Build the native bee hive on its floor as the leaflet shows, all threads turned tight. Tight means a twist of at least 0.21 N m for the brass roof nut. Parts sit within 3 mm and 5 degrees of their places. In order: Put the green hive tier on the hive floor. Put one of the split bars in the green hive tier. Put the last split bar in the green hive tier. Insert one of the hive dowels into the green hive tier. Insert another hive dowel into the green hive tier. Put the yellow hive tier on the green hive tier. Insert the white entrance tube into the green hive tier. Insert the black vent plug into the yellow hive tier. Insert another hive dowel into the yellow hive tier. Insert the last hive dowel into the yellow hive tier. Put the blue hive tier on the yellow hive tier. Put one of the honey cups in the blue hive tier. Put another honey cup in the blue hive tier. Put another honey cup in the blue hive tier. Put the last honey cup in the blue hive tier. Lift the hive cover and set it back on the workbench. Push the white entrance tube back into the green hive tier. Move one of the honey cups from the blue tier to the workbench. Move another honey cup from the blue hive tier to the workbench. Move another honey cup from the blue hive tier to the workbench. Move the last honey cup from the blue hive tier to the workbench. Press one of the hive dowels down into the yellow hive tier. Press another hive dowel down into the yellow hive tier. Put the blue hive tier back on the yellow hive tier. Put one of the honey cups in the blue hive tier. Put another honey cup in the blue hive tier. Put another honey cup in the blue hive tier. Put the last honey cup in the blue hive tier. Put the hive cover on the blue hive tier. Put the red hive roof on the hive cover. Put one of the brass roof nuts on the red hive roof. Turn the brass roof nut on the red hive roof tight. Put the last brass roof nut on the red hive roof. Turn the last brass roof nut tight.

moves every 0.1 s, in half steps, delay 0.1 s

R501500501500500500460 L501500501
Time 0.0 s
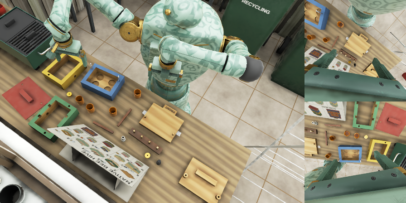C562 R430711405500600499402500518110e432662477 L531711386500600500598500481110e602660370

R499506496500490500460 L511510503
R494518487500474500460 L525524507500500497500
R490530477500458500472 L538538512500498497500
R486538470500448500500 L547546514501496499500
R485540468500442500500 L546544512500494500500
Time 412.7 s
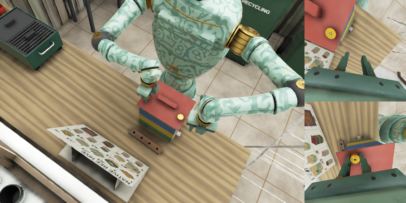C562 R514731375500600499549501587027e462695422 L567727335499600500596501471037e637656344

R500498500500508500500
R500498500500548500500
R500500500500592500500e492470497
R500500500500614500500
R500500500500618500500
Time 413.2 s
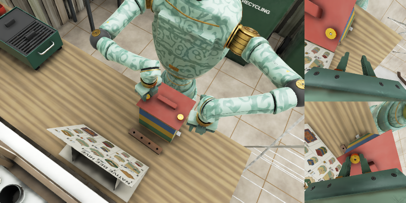C562 R514731375500600499582501558027e461691422 L567727335499600500596500471037e637656344

R501500501500620500500
R501500501501620499500e494460500
R501500501501620499500
R501500501501620499500
R501500501500620500500
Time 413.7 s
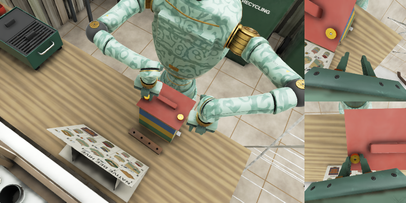C562 R514731375500600499590500456027e459680422 L567727335499600500596500471037e637656344

R501500501500620500500
R503500500499618499500
R503500500499618499500
R503500500499620499500
R503500500499620499500
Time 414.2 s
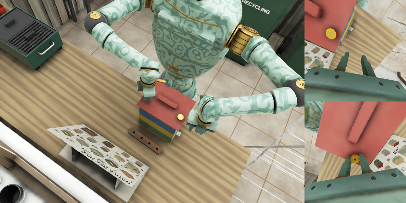C562 R514731375500600499504499400027e459668422 L567727335500600500596500471037e637656344

R503500497499620499500
R503500497500620497500
R503500497500618500500
R501498499500618500500
R501498499499620499500
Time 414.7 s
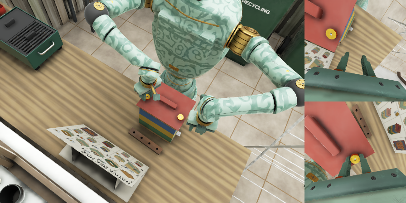C562 R514731375500600499414500449027e462657422 L567727335500600500596500471037e637656344

R500498497499620499500
R500498497500620500500
R500498497500620500500
R500498497500618500500
R499498499499618499500
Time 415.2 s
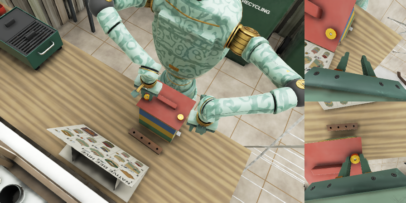C562 R514731375501600499415501553027e468646422 L567727335499600500596501471037e637656344

R499498499499620501500
R499498499499620501500
R499498499500618500500
R497498500500610500500
R497498500499572501500
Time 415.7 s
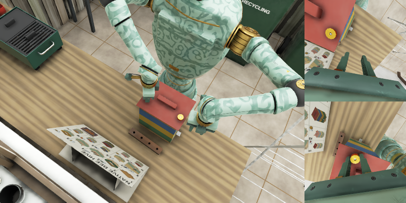C562 R515731375501600499505501600027e478635422 L567727335499600500596501471037e637656344

hold
hold
hold
R499498501499500501510
hold
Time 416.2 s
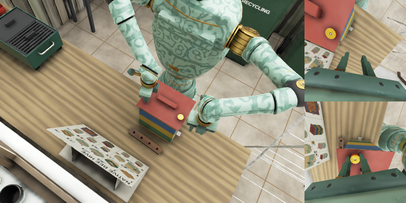C562 R515731375500600499527501596029e482632422 L567727335499600500596501471037e637656344

hold
hold
R501500501501472501500
R501500501501424501500
R500500500500388500500
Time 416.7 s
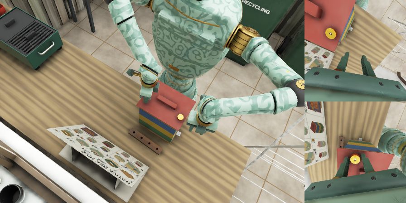C562 R515731375500600499514502599037e481632422 L567727335499600500596501471037e637656344

R499500501500376500500
R499500501500376500500
R501500501500376500500
R501500501500376500500
R501500501501376501500
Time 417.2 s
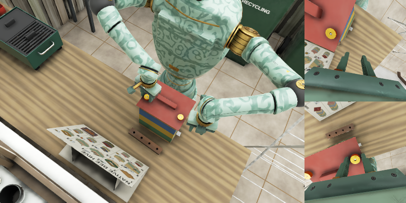C562 R514731375501600498418502557037e469644422 L567727335499600500596501471037e637656344

R500498500500376503500
R500498500499376501500
R500500500500376500500
R501500501500376500500
R500500500500376500500
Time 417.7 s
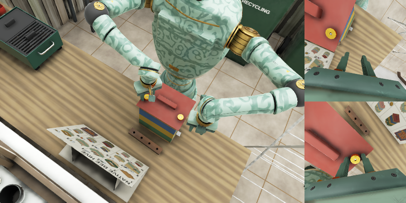C562 R514731375501600499413500450037e462657422 L567727335499600500596501471037e637656344

R501500501499376501500
R501500501500376503500
R501500501500376503500
R500500500500376500500
R500500500500376500500
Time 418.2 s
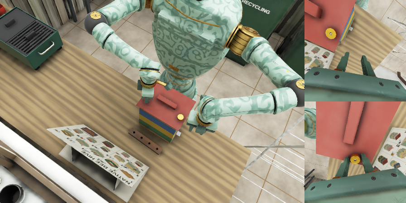C562 R514731375500600499507499400037e460668422 L567727335499600500596501471037e637656344

R500500500499376501500
R501500501499376501500
R501498501501376501500
R501498501501376501500
R501500501500376500500
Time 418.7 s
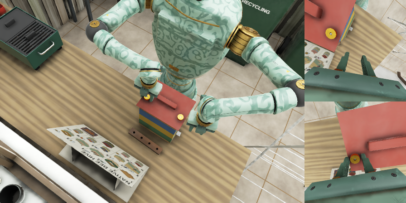C562 R514731375500600500593500463037e459679422 L567727335499600500596501471037e637656344

R501500501499376501500
R501500501499376501500e508550500
R501500501500376500500
R501500501500376500500
R501498501499376501500
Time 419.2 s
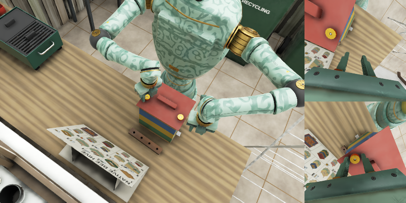C562 R514731375500600499574501567037e461691422 L567727335499600500596501471037e637656344

R501500501499402501500
R501500501500450500500e511522501
R500500500
hold
hold
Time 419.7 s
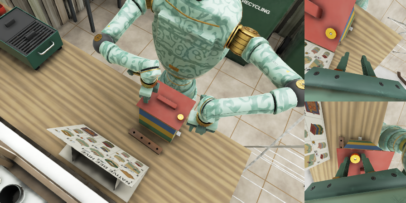C562 R514731375500600498527502596037e463698422 L567727335499600500596501471037e637656344

R501498501500500500482
hold
hold
hold
R500500500500528500500
R500500500500574500500
